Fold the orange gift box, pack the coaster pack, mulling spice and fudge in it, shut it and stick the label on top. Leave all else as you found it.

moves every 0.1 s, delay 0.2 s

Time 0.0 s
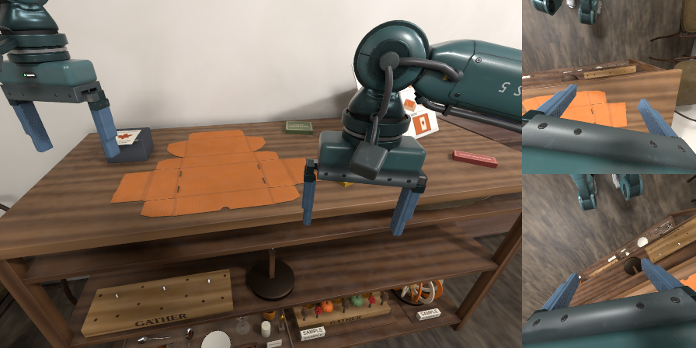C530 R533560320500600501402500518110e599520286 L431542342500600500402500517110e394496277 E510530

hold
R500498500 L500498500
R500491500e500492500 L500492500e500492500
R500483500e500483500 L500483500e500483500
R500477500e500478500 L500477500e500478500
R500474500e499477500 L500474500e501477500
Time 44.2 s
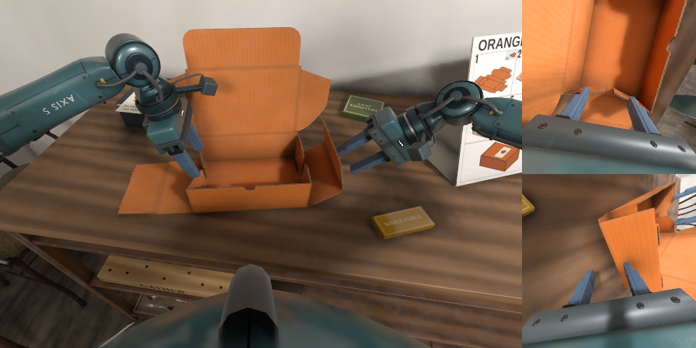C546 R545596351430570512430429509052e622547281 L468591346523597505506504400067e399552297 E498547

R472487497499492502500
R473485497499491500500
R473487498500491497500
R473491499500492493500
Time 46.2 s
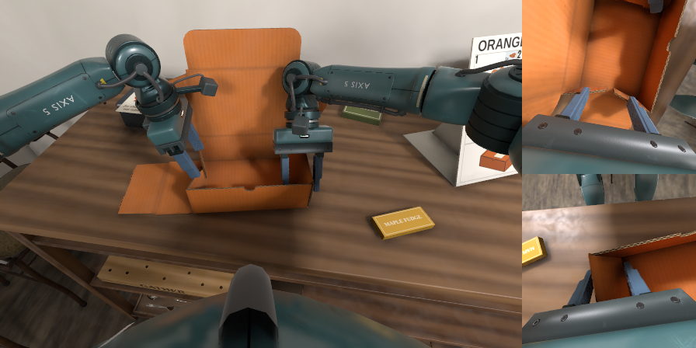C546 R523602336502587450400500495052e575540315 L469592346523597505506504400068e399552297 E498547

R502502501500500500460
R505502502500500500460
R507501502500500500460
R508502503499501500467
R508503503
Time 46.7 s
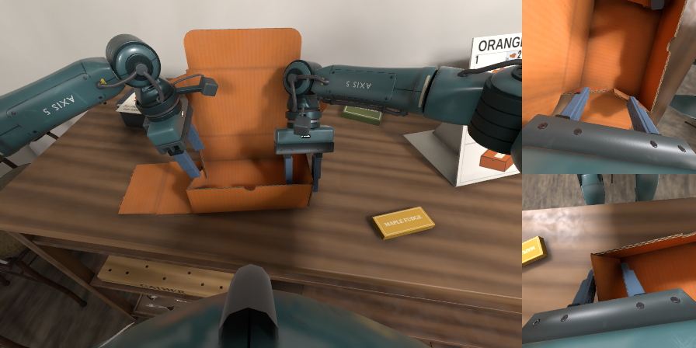C546 R523602336502587450400500495038e576539314 L469592346523597505505504400067e399552297 E498547

R508505503
R504508503499500499500 L497523494
R502510502 L497522493
R501506502 L497521492
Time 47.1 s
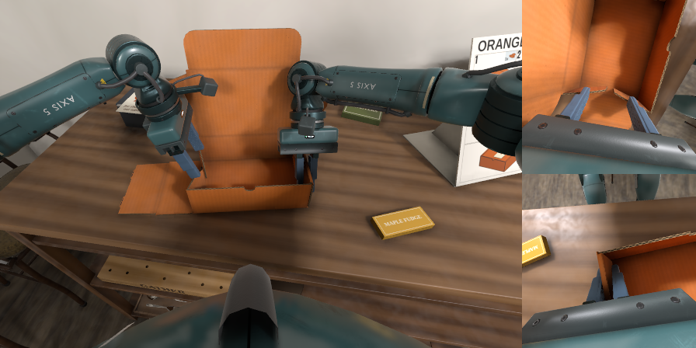C546 R525602336502586450400500495012e577540314 L469592347523597505506504400067e399553297 E498547

R501501502500501500500 L498521491
R501499502
R500500502 L498521493
R500506502499501500500
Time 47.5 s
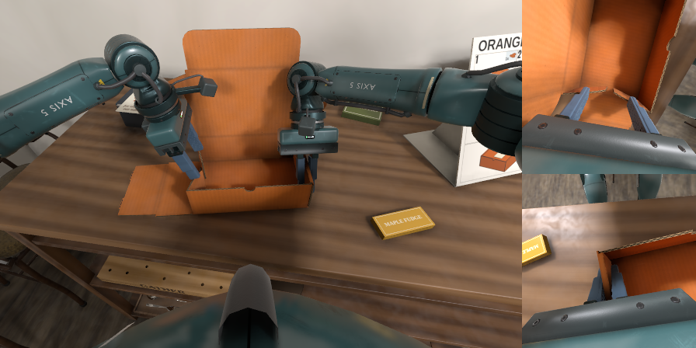C546 R525602336503587450400500494010e577540314 L468592346523597505506504400068e398552297 E498547

R500513502498501500500
R500519502497501500500
R500523501
R500522501496502500500
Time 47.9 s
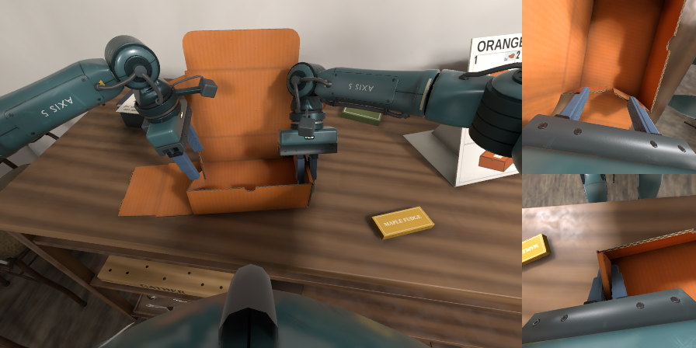C546 R526603337503587450400500494010e577540315 L468592346523597505506504400068e398553297 E498547

hold
R500516499
R500513499
R500513499492502500500
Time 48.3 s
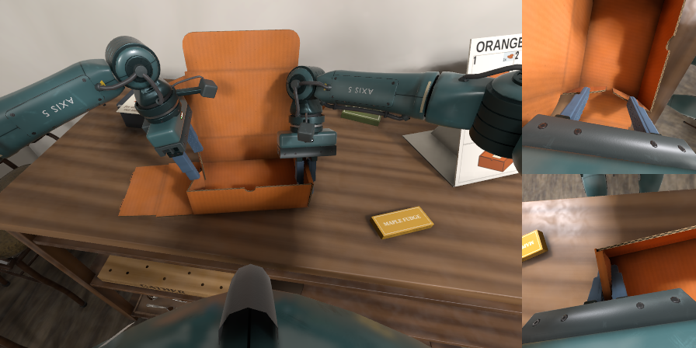C546 R525605338504589454400501494010e577541315 L468592346523597505506503400067e399553298 E498547

hold
hold
L494512498498501503473
L489502499498503503500
L487489498501510502500
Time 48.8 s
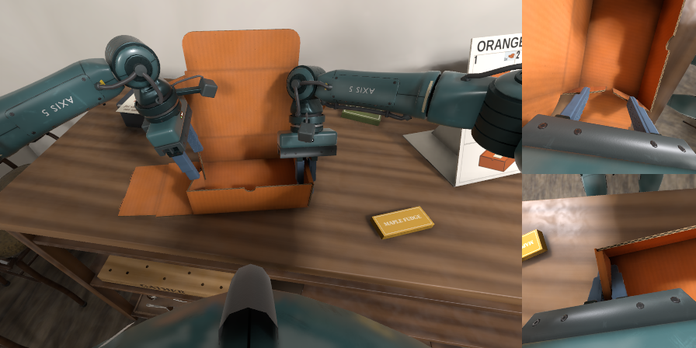C546 R525605338503589454400501494010e578541315 L468592346522597504506503400068e399553297 E498547

L487477497503519501500
L486481496503525503500
L484491498504527504500
L483498500504527504500
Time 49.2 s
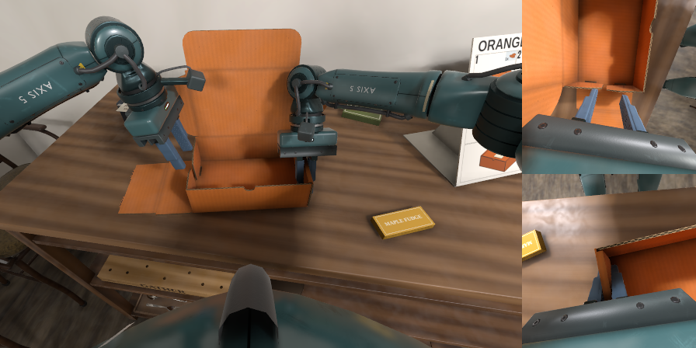C546 R525604338503589454400500495010e578540314 L463585343520598501486504401040e396549296 E498547

L482499500504528505500
L483500500504528505500
L482502501504528504500
L478504502503527503500
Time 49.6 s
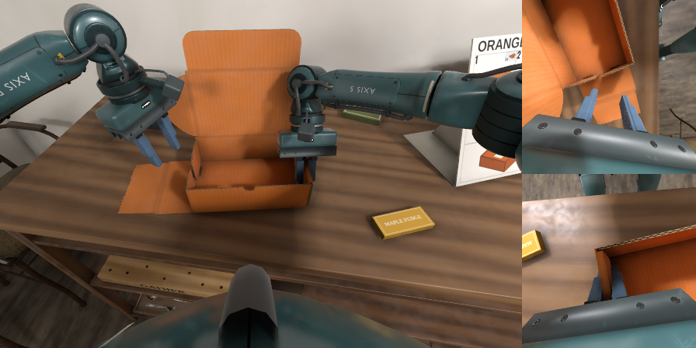C546 R525605338503589454400500495010e578540314 L455583342514599500446508416040e393547294 E498547

L475507503503528502500
L472510505503528502500
L472512506502528501500
L472514506502528501500
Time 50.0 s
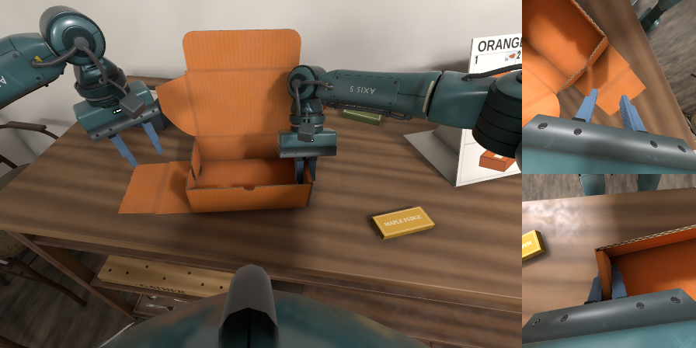C546 R525605338503589454400500495010e578541314 L445584342510599501416509447040e389546290 E498547

L472516506503527501500
L478521505502521501500
L485527504501515501500
L492528503500508500500
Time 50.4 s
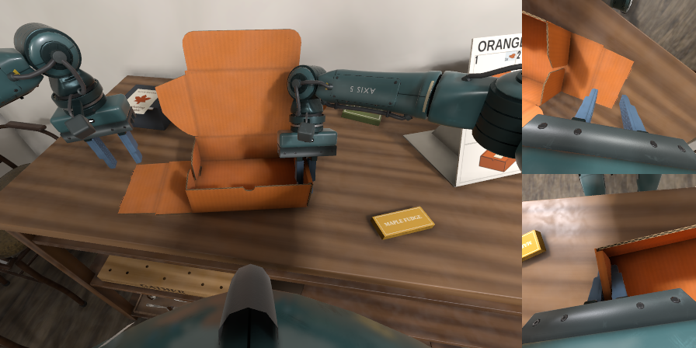C546 R525605338502589454400500495010e578541314 L432591344510600501401510488040e383548284 E498547

L498522502500502500500
L500513502
hold
hold
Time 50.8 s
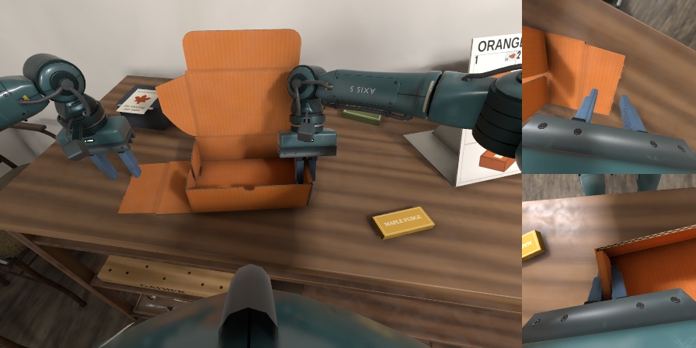C546 R525605338502589454400500495010e578541314 L430600344510600500401510495040e383550282 E498547

hold
hold
hold
L501501502
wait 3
L499509502
L498517502
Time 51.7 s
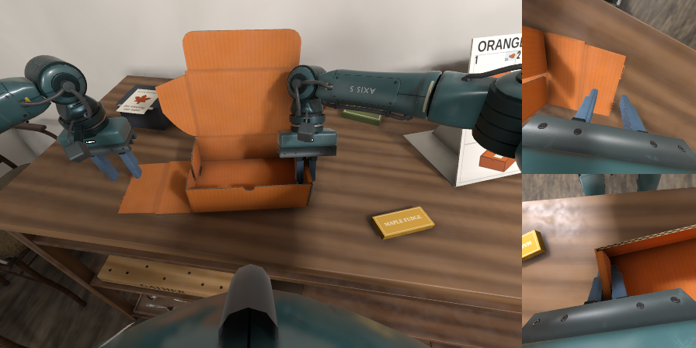C546 R525605338502589454400500495010e578541314 L430600344509600501401509495040e383551282 E498547

L498520502499499500500
L498519502
L499517502
L500514502
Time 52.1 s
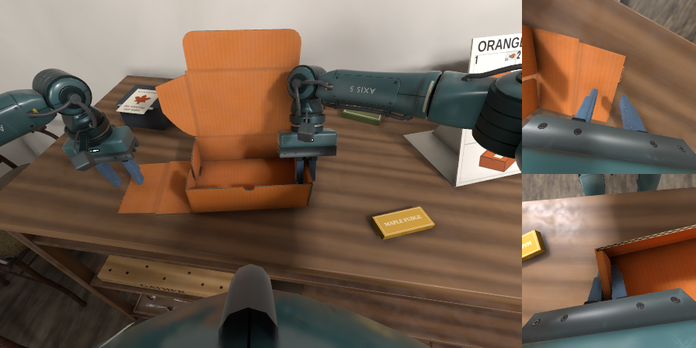C546 R525605338502589454400500495010e578541314 L429607344510600500401510494040e383553281 E498547

L501509502
hold
hold
L508506503
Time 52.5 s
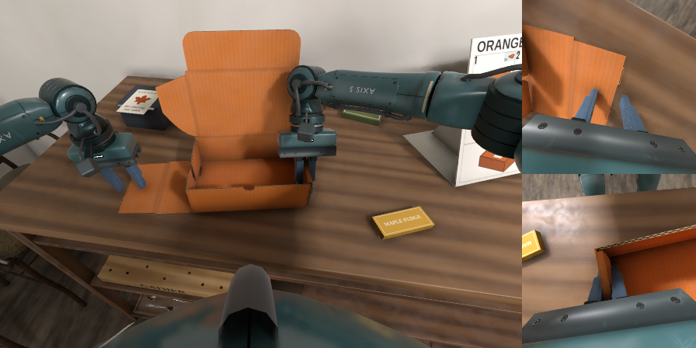C546 R525605338502589454400500495010e578541315 L429609344509600500401509494040e383554282 E498547

L514504503
L515503503
L510503502
L505502502
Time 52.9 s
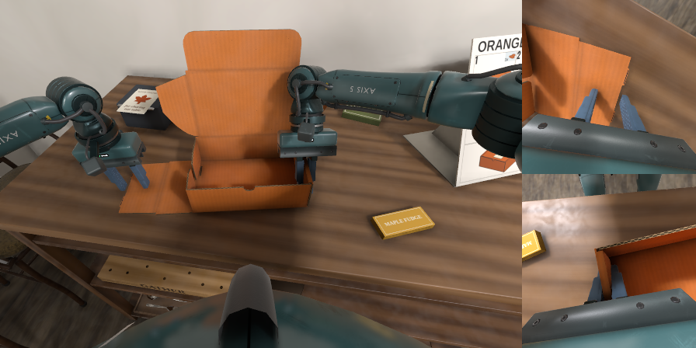C546 R525605338503589454400500495010e578541314 L432609344508600500401508494041e384554283 E498547

L505501502
L505499502
L505497502
L506492502
L507487502
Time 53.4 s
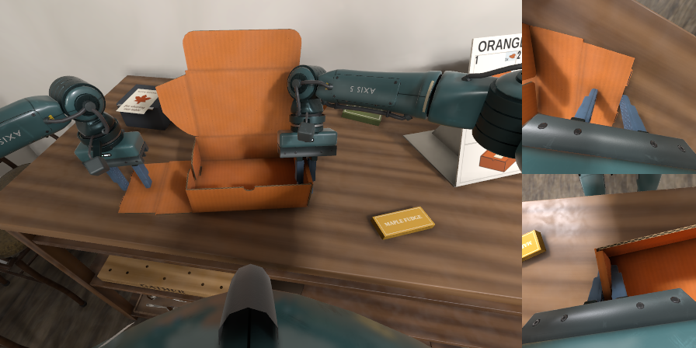C546 R525605338503589454400500495010e578541314 L432608344508600500401508494041e385554283 E498547

L511482503
L517478503500501497500
L523477503501501490500
L529478504501501483500
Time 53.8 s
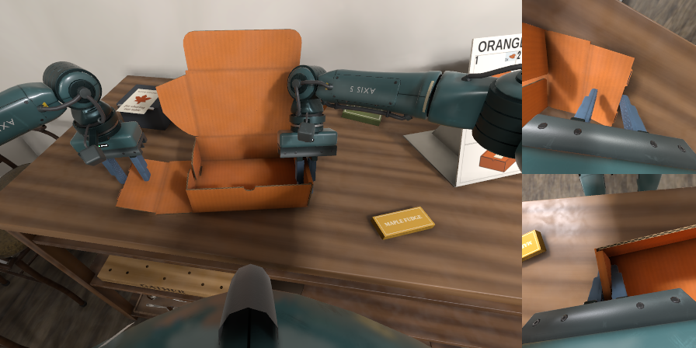C546 R526605338503589454400500495010e578541314 L434601345508600500401508493042e385552284 E498547

L535484504501501480500
L537492504501501479500
L535502504501501479500
L530509504500500481500
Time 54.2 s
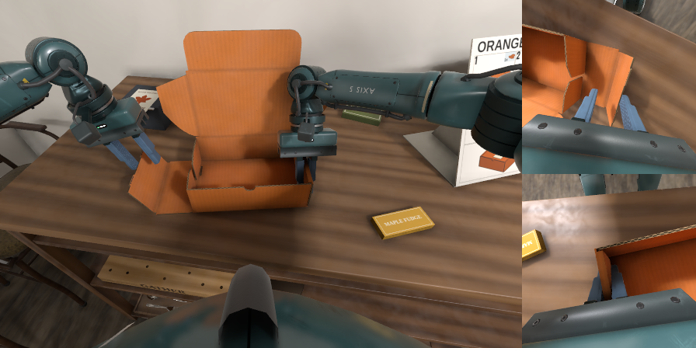C546 R525605338503589454400500495010e578541315 L444591345530596502405530494041e385551285 E498547

L526516504500500488500e502512498
L520520503e505507503
L507510502500500506500
L490506501499500514500
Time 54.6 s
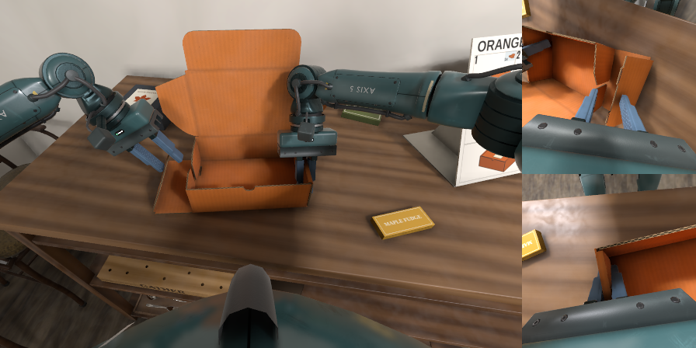C546 R525605338503589454400500495010e578541314 L457593346549587503413549495040e386556284 E498547

L480511501498500517500
L476519500498500518500
L477524500499500519500
L480523501499500517500
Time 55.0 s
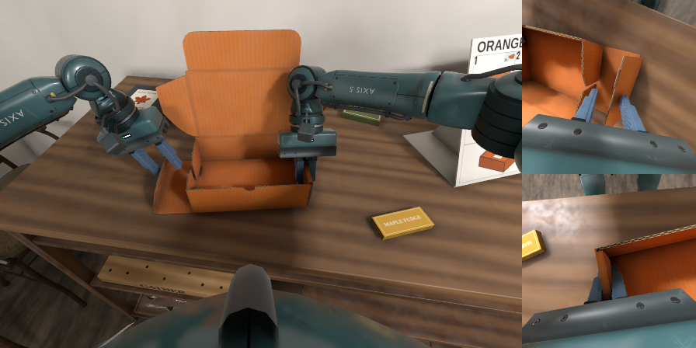C546 R525605338503589454400500495010e578541314 L450599345527596501404527495040e388553287 E498547

L488515502499500510500
hold
hold
hold
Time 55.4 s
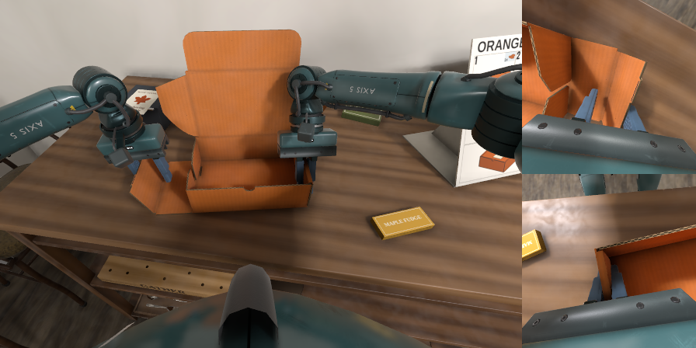C546 R525605338503589454400500495010e578541314 L445605345511599501401511494040e389554289 E498547

L500502502499500506460
L500502502499500511500
L501502502499500508500
L501501501
L503497502500500501500
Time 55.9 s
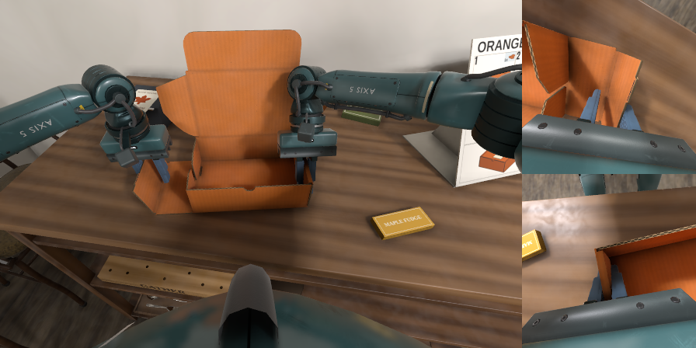C546 R525605338503589454400500495010e578541314 L444605345503600500400503494026e392553291 E498547

L506491502
L508485502
L511480502
L516476503
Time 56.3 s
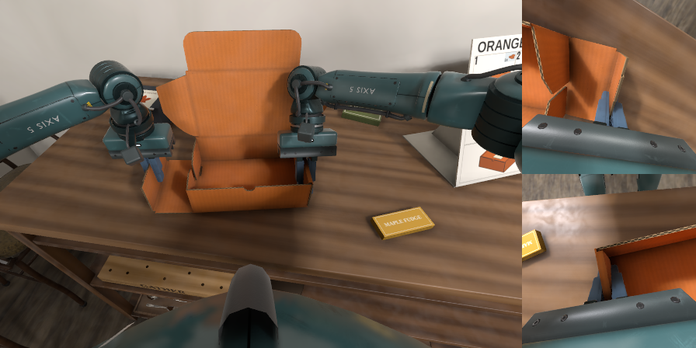C546 R525605338503589454400500495010e578541314 L445602345499600500400499494002e393552293 E498547

L521475503
L526478503
L528483504
L525489503
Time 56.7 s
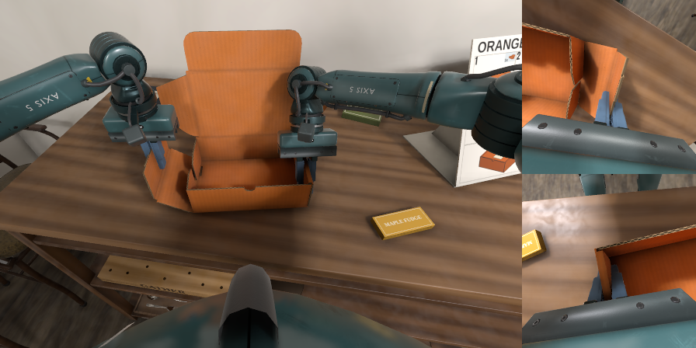C546 R526605338503589454400501495010e578541314 L450592345498600500400498494002e396548296 E498547

L521494503
L513498503
hold
hold
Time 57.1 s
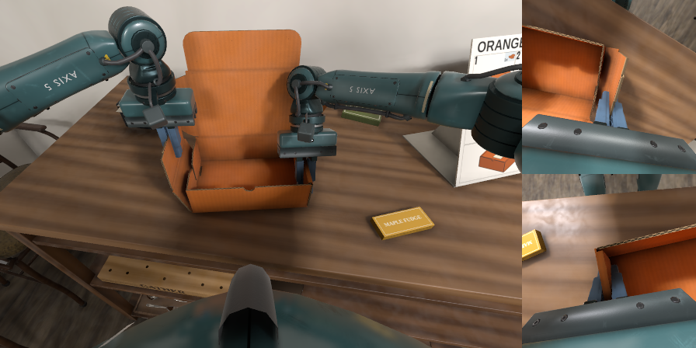C546 R525605338503589454400500495010e578541314 L460585346499600500400499494002e403545302 E498547

hold
L493496501500500498540
L485489501500500497540
L477481501500500496540
